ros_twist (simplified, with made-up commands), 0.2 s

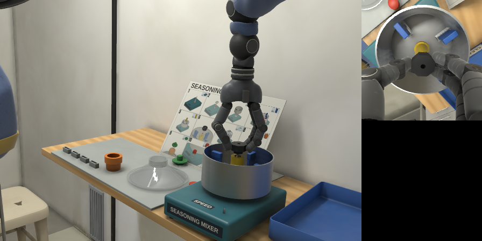R 676 -424 198, 0 -2 -100, 57 -82 2, 34, tips 0 -28 177, 15 28 178, -15 29 178. Base. Camera -327 -744 523, 87 43 -25, 46 -89 5

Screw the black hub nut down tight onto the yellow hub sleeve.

twist: {linear: {x: -0.001, y: -0.001, z: -0.021}, angular: {x: 0.00, y: 0.00, z: 0.00}}
gripper: {position: 0.018}
thumb: {thumb_x: 0.000, thumb_y: 0.000, thumb_z: 0.000}
index: {index_x: 0.000, index_y: 0.000, index_z: 0.000}
middle: {middle_x: 0.000, middle_y: 0.000, middle_z: 0.000}
cmd_vel: {linear: {x: 0.000, y: 0.000}, angular: {z: 0.00}}
